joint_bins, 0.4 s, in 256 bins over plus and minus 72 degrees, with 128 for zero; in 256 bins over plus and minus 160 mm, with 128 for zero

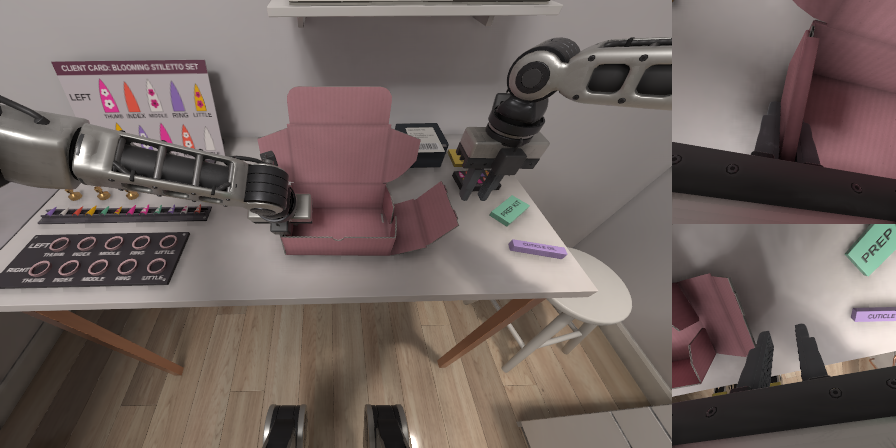R joints 107 49 -116 95 100 -77 43, 470 -260 119, 0 0 -100, -1 -100 0, 24. L joints 90 29 -116 105 50 -62 93, 489 99 20, 49 0 -87, 0 -100 0, 9. Torso joints 383. Base. Head 0 50. Camera 113 0 452, 64 0 -76, 0 -100 0

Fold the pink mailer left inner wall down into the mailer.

127 127 128 126 128 128 127 57 128 128 128 128 128 128 128 18 128 128 128 128 128 128
